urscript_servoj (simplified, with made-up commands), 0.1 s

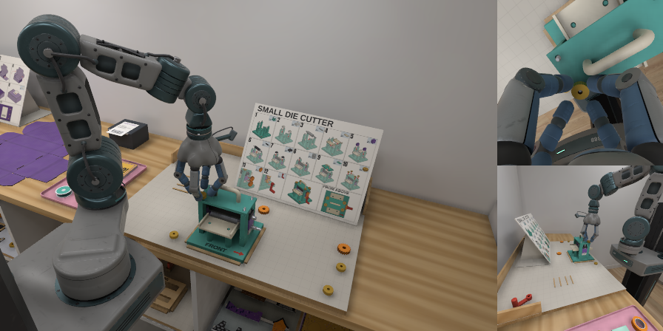R joints -36 81 -14 134 0 59 119, 361 -73 178, 0 0 -100, -96 -27 0, 31, tips 0 -25 158, 25 0 158, 0 25 158, -25 0 158. Torso joints 579. Base. Camera -269 -471 711, 78 33 -52, 42 -91 5
servoj([-0.6255, 1.4198, -0.2430, 2.3430, 0.0020, 1.0372, 2.0724])
rq_move(205)
set_thumb([0.000, -0.025, 0.158])
set_index([0.025, 0.000, 0.158])
set_middle([0.000, 0.025, 0.158])
set_ring([-0.025, 0.000, 0.158])
set_torso([0.579])
set_base([0.000, 0.000, 0.0000])

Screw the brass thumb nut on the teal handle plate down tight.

servoj([-0.6252, 1.4191, -0.2337, 2.3540, 0.0019, 1.0171, 2.0761])
rq_move(206)
set_index([0.026, 0.000, 0.158])
set_base([0.000, 0.000, 0.0002])
